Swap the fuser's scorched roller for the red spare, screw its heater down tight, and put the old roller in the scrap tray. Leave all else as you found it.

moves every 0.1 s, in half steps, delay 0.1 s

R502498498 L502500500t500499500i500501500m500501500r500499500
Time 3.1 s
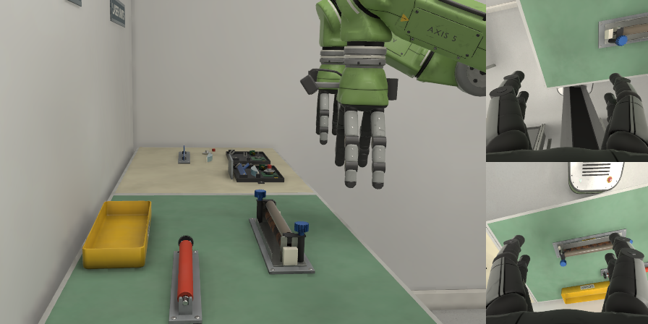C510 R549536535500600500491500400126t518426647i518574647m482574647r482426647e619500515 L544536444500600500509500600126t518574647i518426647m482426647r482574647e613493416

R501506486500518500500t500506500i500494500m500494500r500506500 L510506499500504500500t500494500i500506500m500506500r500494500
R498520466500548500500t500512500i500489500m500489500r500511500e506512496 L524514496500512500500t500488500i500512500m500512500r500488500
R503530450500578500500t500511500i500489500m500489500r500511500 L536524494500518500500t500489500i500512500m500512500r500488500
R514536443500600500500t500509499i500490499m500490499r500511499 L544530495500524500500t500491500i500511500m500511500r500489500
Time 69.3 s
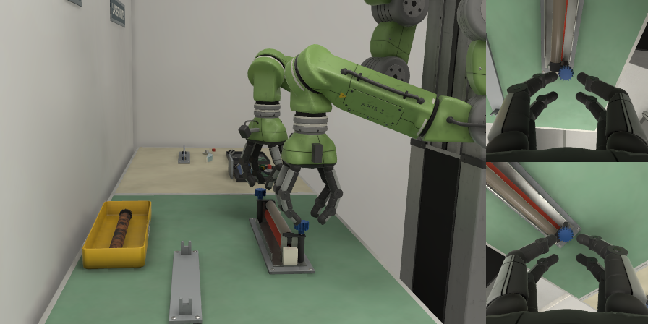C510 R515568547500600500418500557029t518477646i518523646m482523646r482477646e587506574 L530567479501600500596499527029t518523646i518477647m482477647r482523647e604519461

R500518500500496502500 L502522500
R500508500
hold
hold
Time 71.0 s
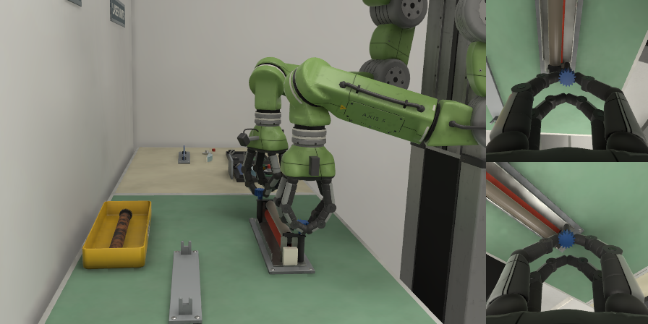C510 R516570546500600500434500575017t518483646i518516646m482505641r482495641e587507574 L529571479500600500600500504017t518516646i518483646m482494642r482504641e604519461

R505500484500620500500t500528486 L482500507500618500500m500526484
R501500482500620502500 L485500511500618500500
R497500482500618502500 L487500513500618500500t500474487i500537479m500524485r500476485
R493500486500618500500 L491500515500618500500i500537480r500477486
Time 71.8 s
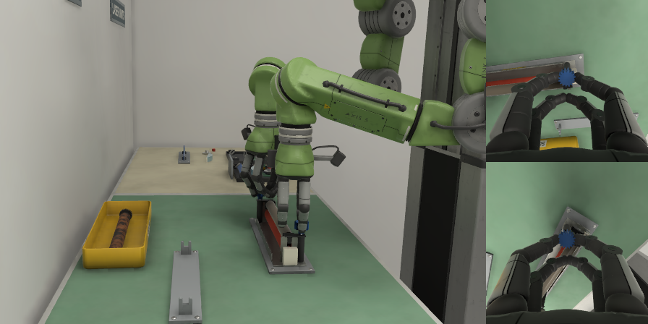C510 R514570538500600500592500538017t518484646i518517646m482505642r482495642e582513575 L525571485500600500472500404017t518516646i518483646m482494642r482504642e597519462

R482498501500618500500t500524488i500466481m500479487r500521487 L511498515500618500500i500535481r500479487
R482498505500618500500i500467483m500480488r500520489 L513498511500618502500
R483498509500618500500t501523489 L515498509500618502500
R485498511502620500500r500519489 L518498505500618500500
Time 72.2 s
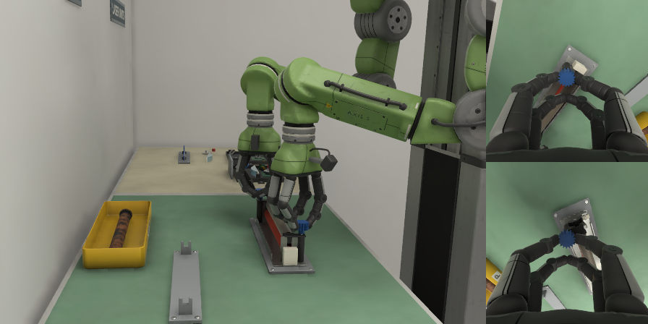C510 R510570539500600499588500453017t518484646i518517646m482505642r482495642e579516573 L527571488500600500408500462017t518516646i518483646m482494642r482504642e598518460

R487500515502620500500i500468483m500481489 L520498501500620500500
R491498517500618500500t500522490r500518490 L518498495500618500500
R495498518500618500500i500468484m500482490 L516498493500618502500
R501500518502618500500t500521490i500469484 L515498489500618502500
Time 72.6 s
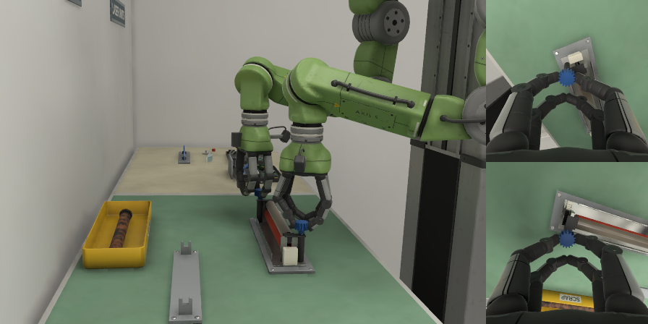C510 R508570542500600499517499401017t519484646i518517646m482505642r482495642e579518571 L531571488500600500413500549017t518516646i518483646m482494642r482504642e602515458

R503498518502618500500 L513498485500618500500
R507498518500618500500 L509498483500618500500
R511500517500618500500 L505498480500618502500
R513498513500618500500i500470485m500483491r500517491 L501498480500620502500
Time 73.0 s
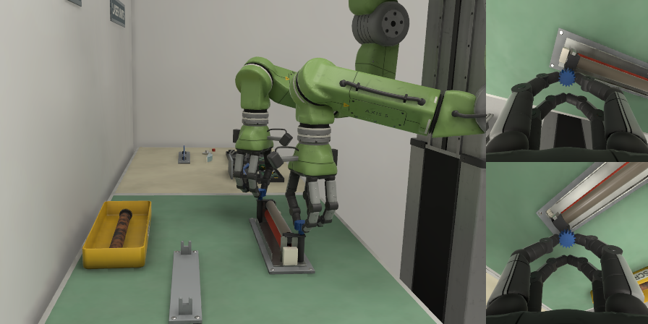C510 R509570546500600500434500425017t519484646i518517646m482505642r482495642e581518571 L534571484500600500483500599017t518516646i518483646m482494642r482504642e605513457

R515498509500618500500t500516493i500476489m500487493r500513493 L497498480500618500500t500482492i500527487m500517491r500484491
R518500505500618500500t500506498i500492497m500495498r500505498 L493498482500618500500t500494498i500510497m500506498r500494498
R516500503500610500500t500499500i500501500m500501500r500499500 L491498483500610502500t500501500i500499500m500499500r500501500
R510498501500570500500t500499500i500501500r500499500 L493500491500570500500i500499500
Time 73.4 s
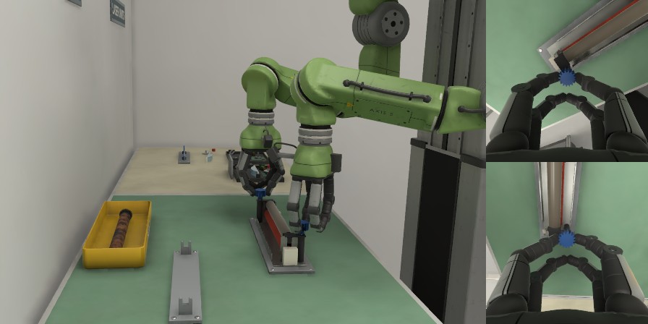C510 R513570547499600500400499502020t519482647i518518647m482506643r482494643e585518572 L533570481500600500564500576020t518518647i518482647m482493643r482505643e606510459

R504500498500526500500t500499500i500502500m500501500r500499500 L496500498500524500500t500501499i500498499m500499499r500501499
Rt500499500i500502500m500502500r500498500 L500500500500504500500t500501500i500498500m500498500r500502500
R500500500t500498500i500503500m500503500r500497500 Lt500502500i500497500m500498500r500502500
Rt500498499i500502500r500498500 Li500498500
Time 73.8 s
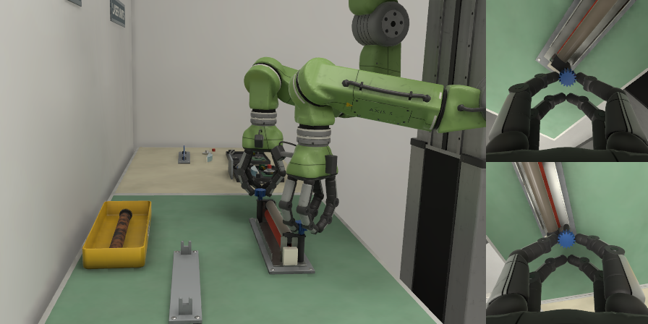C510 R513570547499600500401499513025t519480647i518521647m482508643r482491643e585518573 L532571480500600500573500569024t518520646i518480646m482491643r482507643e606510460

R498500500500492500500i500501500m500501500 L500498500500492500500i500499500m500497500r500503500
R492500499500450498500t500500499m500507502r500494502 L506498506500450500500t500499500m500493502r500509502
R486498497500408498500t500501501i500499500m500509503r500491503 L509500513500406500500t500499500m500491503r500510503
R484498495500388500500m500509503r500491503 L507500516500388500500m500492503r500509503
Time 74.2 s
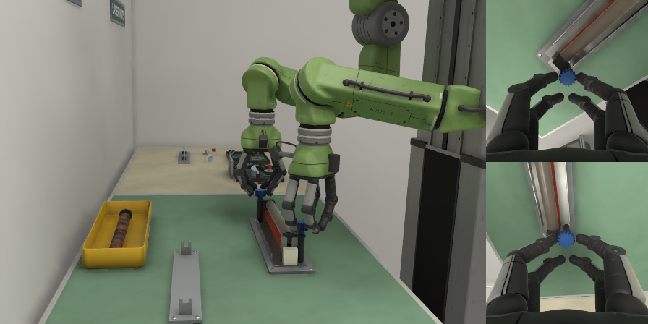C510 R512570547500600500403500477026t519479646i518521647m482514645r482486645e583518572 L533570481500600500543500590025t518520646i518479646m482485645r482515644e606511459

R485500491500384500500t500500501r500494502 L503500518500384500500t500501500r500506502
R487500489500384500500m500503501 L499500518500382500500
R489500487500384500500 L497500516500382500500m500498500r500502501
R493500484500384500500r500499500 L493500516500382500500
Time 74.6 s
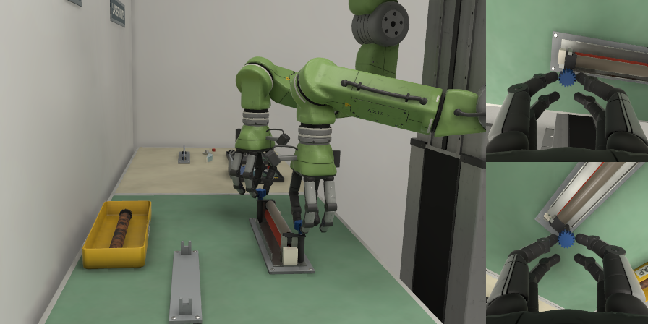C510 R509570545500600500446500416025t519479647i518521647m482519646r482480646e581518571 L533571485500600500468500595026t518521646i518479646m482480646r482520646e605513457

R497500482500384500500m500501500r500499500 L489498513500382500500m500499500
R501500484500384500500r500499500 L487498511500384500500
R505498484500384500500m500501500 L486500507500384500500
R509498485500384500500 L484500503500382500500
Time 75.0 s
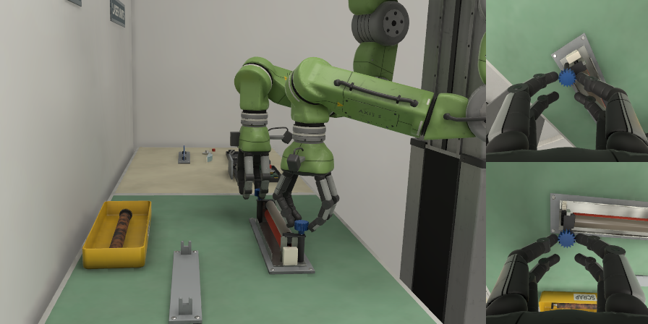C510 R508570541500600500540500409026t519479647i518521647m482521647r482479646e578517572 L530570488500600500403500525026t518521646i518479646m482479646r482521647e601516458

R513500485500384500500 L482500501500382500500
R515500489500384500500 L484500497500384500500
R516498493500384500500 L486498493500384500500
R518500497500384498500 L487498489500382500500
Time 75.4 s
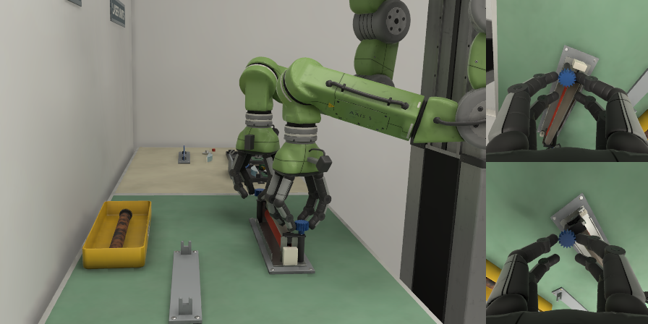C510 R511570538500600500596501473026t519479647i518521647m482521647r482479646e579516573 L527570487500600500420500440026t518521646i518479646m482479646r482521647e598518460

R518500499500386498500 L489500485500382500500
R518500503498386500500 L493500484500384500500
R518500507498384500500 L497498484500384500500
R515498511500382500500 L501500482500382500500
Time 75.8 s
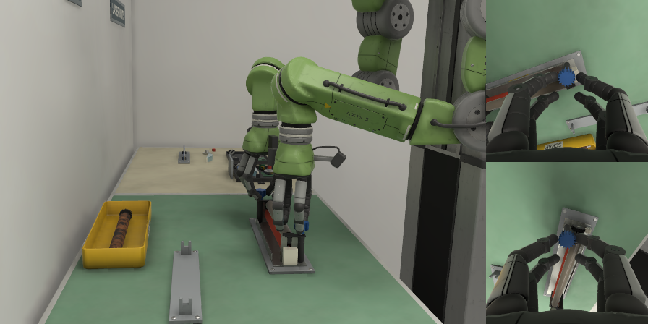C510 R515570539500600500582500557026t519479647i518521647m482521647r482479646e582513575 L525570484500600500496500400026t518521646i518479646m482479646r482521647e598519462

R511498515500384500500 L505500482500384500500
R509500517500386500500 L509500485500384500500
R505500516500384500500 L511500487500382500500
R501500516500384500500 L513500489500382500500
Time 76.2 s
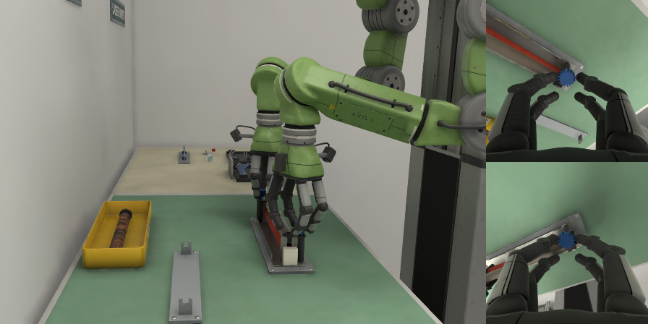C510 R517570542500600500509500600026t519479647i518521647m482521647r482479646e586510576 L526570480500600500575501434026t518521646i518479646m482479646r482521647e600519462

R499500518500384500500t500504500i500497500m500497500r500503500 L516500493500384498500t500498500i500502500m500502500r500497500
R495500516500384500500t500506500i500495500m500495500r500505500 L518500497500384498500t500495500i500504500m500504500r500495500
R491500513500392500500t500506500i500495500m500495500 L516498499500390500500i500504500m500504500r500495500
R495500510500434500500t500502499i500499500m500498500r500502500 L512500499500434500500t501500500i500505500m500504500r500495500
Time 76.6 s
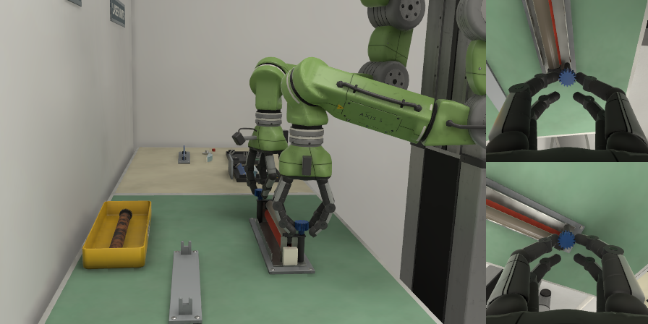C510 R516570545500600500438500578021t519482648i518519647m482518647r482482647e587508575 L529570479500600500600500504022t518519647i518481646m482481646r482518647e603519462

R500500504500488500500t500512495i500484494m500486495r500513495 L502500500500488500500t500495498i500506498m500506498r500494498
R504500496500546500500t499521490i500471486m500474487r500526487 L492500501500546500500t500484494i500521491m500520492r500480491
R509500491500592500500t499526487i500465481m500470483r500530483 L486500501498592500500t500475488i500534482m500531483r500469482
R507500486500614500500t500524488i500467482m500481488r500520489 L484498505500614500500t500473485i500537478m500530481r500470480
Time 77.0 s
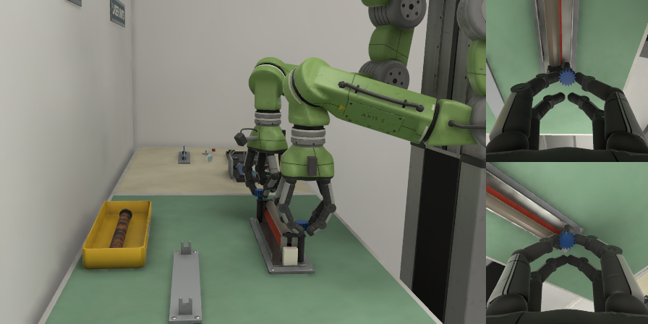C510 R516570545500600500452500587017t518483647i518517646m482505642r482495642e587508575 L529571479500600500599500487017t518517646i518483646m482494642r482505642e603519462

R505498484500618500500t500524489i500468483m500482490r500518490 L483498509500616500500t500472485i500538477m500526483r500474483
R503498482500620500500t500523489i500470484m500483491r500517491 L485498511500618500500t500473486i500538478m500526484
R499498482500620500500t500523490i500470485 L489498515500618500500r500475484
R495498484500618500500t500522490i500470485m500484492r500516492 L493498518500618500500
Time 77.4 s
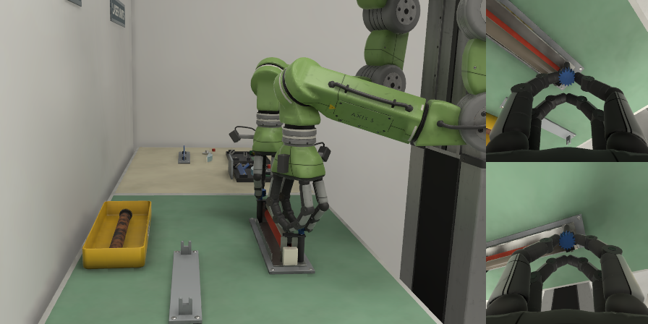C510 R517570542500600500527500596017t518484647i518517646m482505642r482495642e586510576 L526571481500600500562500421017t519516646i518483646m482494642r482504642e600519462

R491498485500618500500i500471486r500515492 L497498518502620500500
R487498487500618500500t500521491m500485493r500514493 L501498518502618500500
R485498491500620502500t500520491i500472487m500486493 L505498518500618500500
R484498495500620502500t500519492i500473488m500487494r500513494 L509498517500618500500
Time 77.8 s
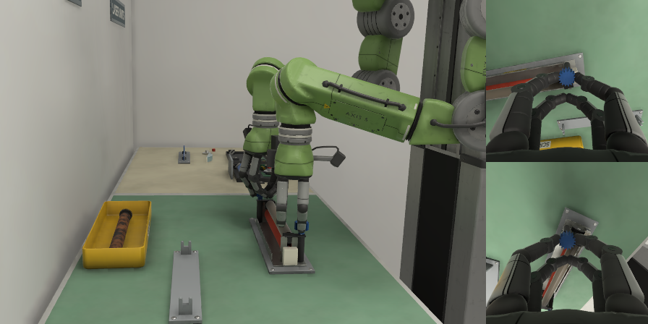C510 R514570539500600500596500528017t518484647i518517647m482505643r482495642e581514575 L525571485500600500466500406017t519516646i518483646m482495642r482504642e597518461

R482498497500618500500t500518492i500475488m500488494r500512494 L513498515500618500500
R484498501500618500500t500517493i500476489m500489495r500511495 L515498511500618500500
R484498505500618500500t500516493m500490495r500510495 L518498507500618500500
R485498509500618500500t500516494i500477490m500491496r500509496 L520498503500618500500
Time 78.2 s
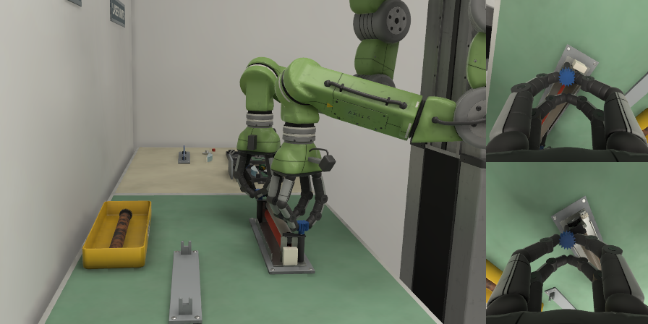C510 R511571539500600500588500452017t519484647i518517647m482506643r482494643e579516573 L527571488500600500410500457017t519516646i518483646m482495642r482504642e598517460

R487498511500618500500i500478491r500508496 L520498499500618500500
R491498513502618502500t500515494m500492496 L518498495500618500500
R493498516502618500500i500479491m500493496r500507496e500502498 L517498491500618500500e518496493
R497500518500618500500t500514494i500480492m500494497r500506497 L515498487500618500500
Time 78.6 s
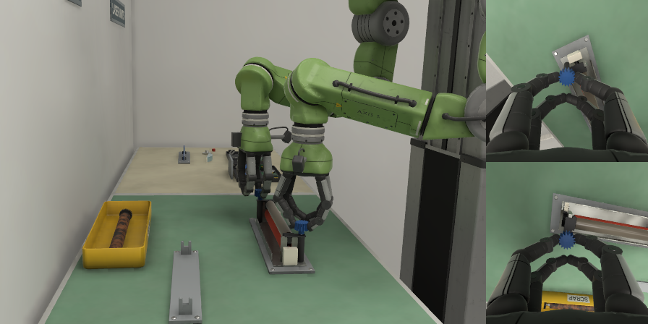C510 R509570543500600500506500400018t519483647i518517647m482506643r482494643e579518571 L532571488500600500416500554017t519516646i518483646m482495642r482504642e602515458

R501500518500618502500t500514495i500481493 L511498485500618500500
R505498516502620502500i500481492 L507498482500618500500
R509498515500618500500 L505498480500618500500
R511500513500618500500 L499498480500618502500
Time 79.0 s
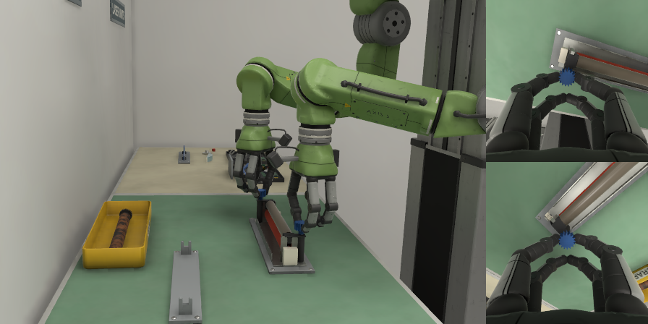C510 R510570545500600500434500425018t519483647i518517647m482506643r482494643e581518571 L534571485500600500478500597017t519516646i518483646m482495642r482504642e605513457

R513500509500618500500t500510496i500486494m500496498r500504498 L495498480500618502500t500479491i501530485m500520489r500480489
R516500505500618500500t500503499i500495499m500499500r500501500 L491498481500618502500t500493498i500511497m500507497r500493497
R516500503500610500500t500499500i500501500m500501500r500499500 L489498485500610500500t500501500i500499500m500499500r500501500
R510500501500570500500t500499500i500501500m500501500r500499500 L493500491498570500500i500499500
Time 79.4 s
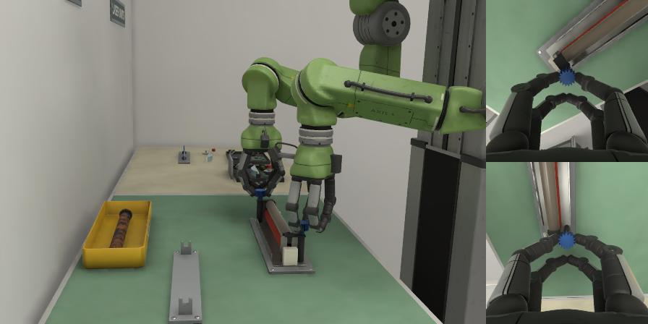C510 R513570547500600500400500503019t519482647i518518647m482507643r482493643e584518572 L533571481500600501561499579018t519517646i518483646m482494643r482505642e607511459

Rt500498500i500502500m500502500r500498500 Lt500501499i500498499m500499499r500501499
R500500502500504500500t500498500i500502500m500502500r500498500 L500500500500504500500t500501500i500498500m500499500r500502500
Rt500496500i500504500m500507501r500494501 Lt500501500i500498500m500498500
Rt500498499i500502499m500509502r500491502 Lt500501500r500501500
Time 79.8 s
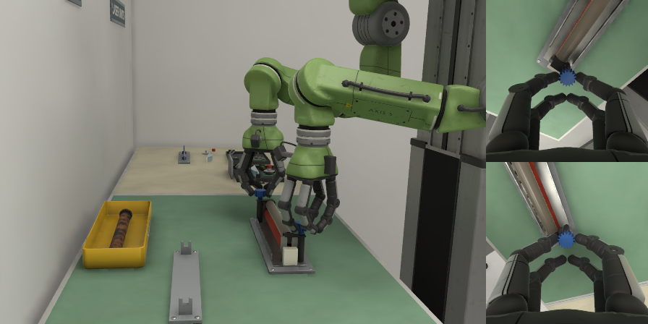C510 R514571547500600500403500524025t519480648i518520647m482509643r482491643e585518573 L532571480500600500577500564023t519520646i518480646m482492642r482507642e606510460

Ri500500499m500509502r500491502 Li500501500m500499500
R498500500500488500500t500501499m500507502r500493502 L502500502500488500500i500501500m500496501r500505501
R492500499500446500500r500495502 L505500508500444500500i500499500m500492503r500509503
R486498499500404500500m500503501 L507498512500402500500i500499500m500491503r500510503
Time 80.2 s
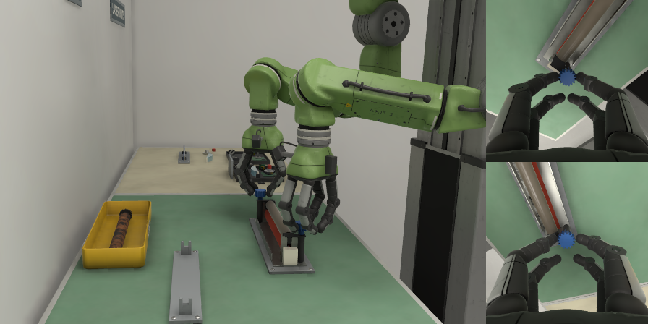C510 R513571547500600500401500515027t519478647i518521646m482519646r482482645e585518573 L532571480500600500570500571024t519520646i518480646m482489643r482510643e606510460

R484500497502384500500 L507498514500386500500
R484500495500382500500 L505500518500382500500m500496501r500505501
R485500491500382500500 L501500518500382500500m500497501r500503501
R487498487500382500500 L497500518500382500500
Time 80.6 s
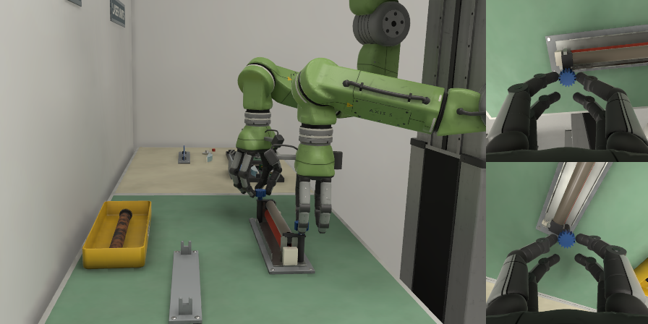C510 R509571546500600500432500427027t519479646i518521646m482520646r482480646e581518571 L534571484500600500481500598025t519520646i518479646m482481646r482519646e605513457

R493498484500382500500 L491500515500382500500
R497500482500382500500 L489500515500382500500
R501500482500380500500 L487500511500380500500
R503500484500382500500 L486500507500380500500
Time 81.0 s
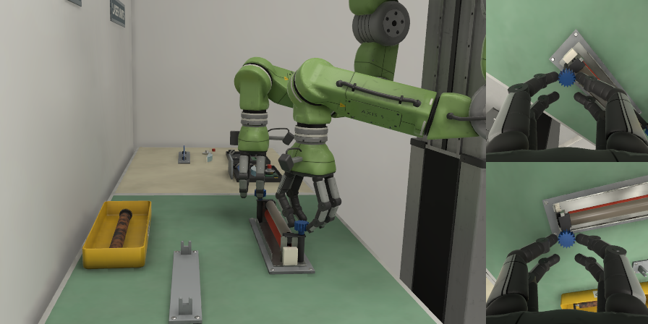C510 R508570542500600500515500401027t519479646i518521646m482520646r482480646e579518571 L531571487500600500412500547025t519520646i518479646m482480646r482520646e602515458

R507500484500382500500 L484498503500382500500
R513500487500382500500 L482498501500382500500
R515498489500382500500 L484500497500382500500
R517498491500382500500 L484500493500382500500
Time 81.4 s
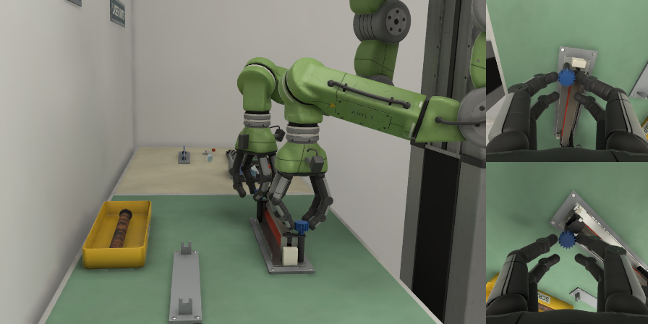C510 R510571539500600500580500440027t519479646i518521646m482520646r482480646e579516572 L528571488500600500405500470025t519520646i518479646m482480646r482520646e599517459

R518500495500382500500 L487498489500382500500
R518500499500382500500 L491498487500382500500
R518500503500382500500 L495500484500382500500
R518500507500382498500 L497500482500382500500
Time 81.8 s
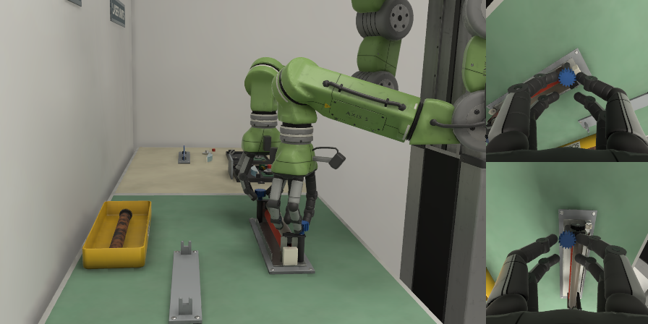C510 R514571539500600500597500525027t519479646i518521646m482520646r482480646e581514574 L525571485500600500464500407025t519520646i518479646m482480646r482520646e597519461

R515500511500382498500 L501500482500382500500
R513498513500382500500 L503500482500382500500
R509498517500382500500 L507500484500382500500
R505500518500382500500 L513500487500382500500
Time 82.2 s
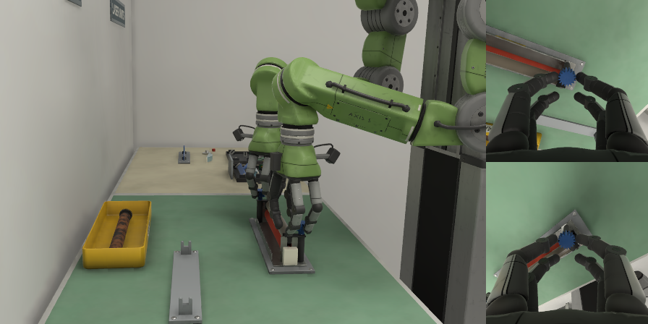C510 R517570542500600501530499595027t519479646i518521646m482520646r482480646e585510576 L526571481500600500559500419025t519520646i518479646m482480646r482520646e599519462

R501500518498382500500 L515498489500382500500
R499500518500382500500t500503500i500497500m500497500r500503500 L516500493500382500500t500498500i500502500m500503500r500498500
R495500516500382500500t500505500i500496500m500496500r500505500 L518500497500382500500t500496500i500504500m500504500r500496500
R491500513500394500500t500502500i500496500m500496500 L516500499500394500500m500504500
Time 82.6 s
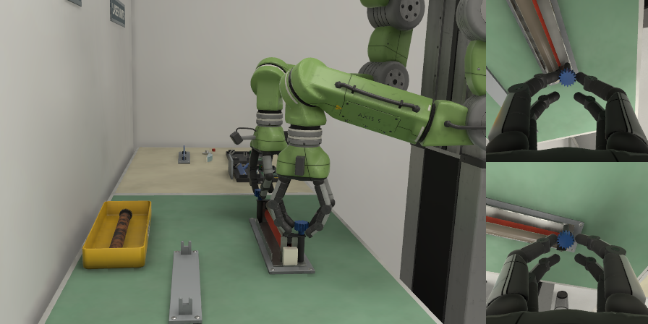C510 R517571545500600500454500589024t519480647i518520646m482519646r482481647e587508575 L528571479500600500599500485023t519520646i518480646m482481646r482519646e602519462

R493498508500438500500t500499500i500496500m500496500r500504500 L510500499500440500500t500501500i500504500m500504500r500496500
R500500502500492500500t499502499i500499499m500499499r500501499 L502500500500492500500t500499500i500502500m500501500r500499500
R504500494500552500500t500514495i500483493m500484493r500516493 L492500501500552500500t500487495i500517493m500516493r500485494
R509500489500594500500t500524489i500470484m500472485r500529484 L486500501500594500500t500477490i500531484m500529485r500472485
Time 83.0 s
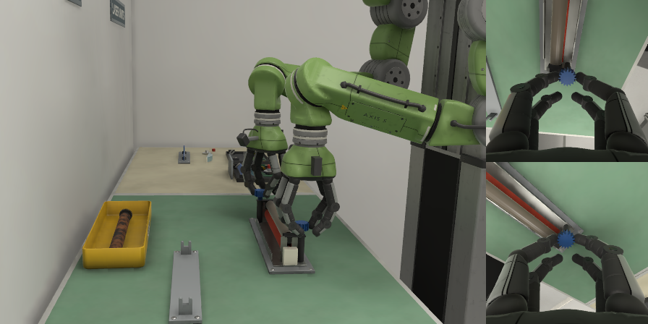C510 R516571546500600500437500578020t518481646i518517646m482513645r482488645e587507575 L529571479500600500600500505019t519518646i518482647m482487645r482513645e604519461

R507500484500612500500t500529485i500463478m500467480r500533479 L484500505500612500500t500473486i500538477m500533479r500467480
R503498482500618500500t500527486i500464479m500475485r500525484 L484498507498618500500m500524485r500475485
R499498482500620500500t500528486i500463479 L485498511500620500500t500473486i500539477m500525484r500475484
R495498484500618500500 L487498515500618500500m500525485
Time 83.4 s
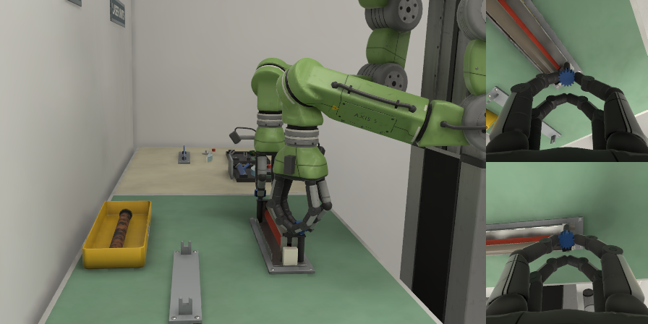C510 R517571542500600500519500598017t518483646i518516645m482505641r482495641e586510576 L526571480500600500568500427017t519516646i518483646m482496641r482505642e600519462

R491498485500618500500 L493498518500618500500
R487498487502620502500 L497498518500618500500
R485498489502618502500 L501498518500618500500
R482498493500618500500 L505498518500618500500
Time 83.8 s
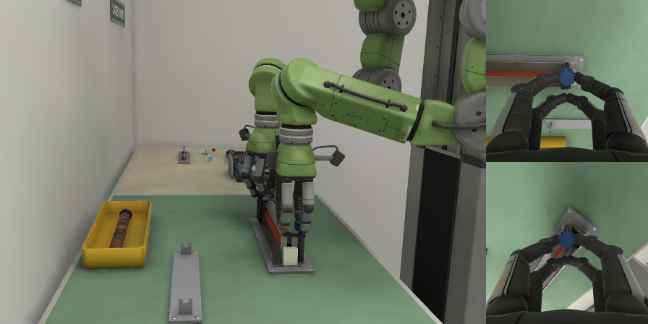C510 R515571539500600501588500547017t518484646i518517646m482505641r482495641e582513575 L525571484500600500486500401017t519516646i518483646m482496642r482505642e597519461

R482498497500620500500 L509498517500618500500
R482498501500618502500 L511498515500618500500
R482498505500618502500 L515498511500618500500
R483498509500618500500 L518498507500618500500
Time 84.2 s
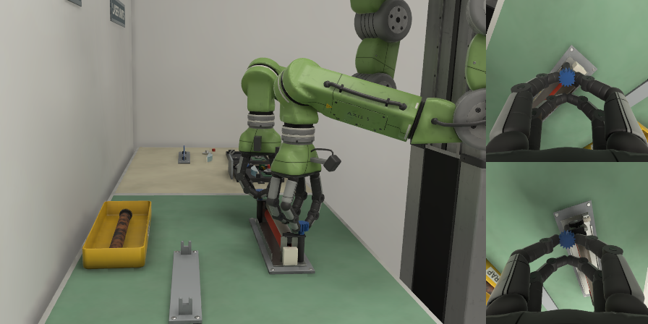C510 R511571539500600500592500460017t518484646i518517646m482505641r482495641e579516573 L527571487500600500414500449017t519516646i518483646m482496642r482505642e598517460

R485498513500618500500 L518498503500618500500
R489498515502618500500 L518498499500618500500
R493498516502618500500 L518498495500618500500
R497498518502618500500 L517498491500618500500
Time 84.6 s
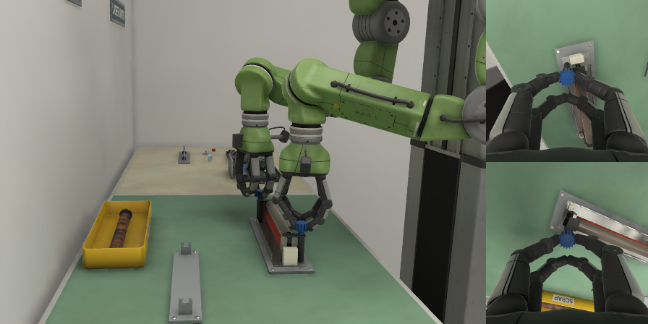C510 R509571541500600500537500407017t518484646i518517646m482505641r482495641e578517572 L530571488500600500403500525017t519516646i518483646m482496642r482505642e600516458

R499498518500618500500 L515498489500618500500
R503498518502618502500 L513498485500618502500
R507498516502620500500e506500500 L509498483500620502500e516496499
R511498515500618500500t500526487i499462478e514496501 L505498482498618500500
